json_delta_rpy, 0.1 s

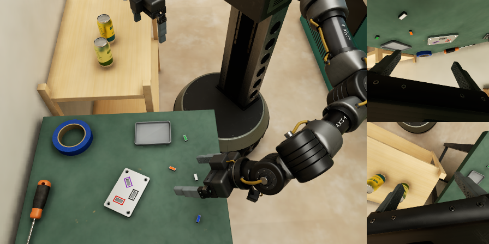R 457 21 205, 0 0 -100, 0 100 0, 110. L 642 421 109, 44 -69 -58, 90 31 31, 110. Camera 859 633 816, -36 -41 -84, -76 65 1

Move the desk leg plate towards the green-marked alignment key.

{"left": {"position": {"x": 17.7, "y": -23.3, "z": 3.0}, "rotation": {"roll": 5.3, "pitch": -3.8, "yaw": -6.3}}}
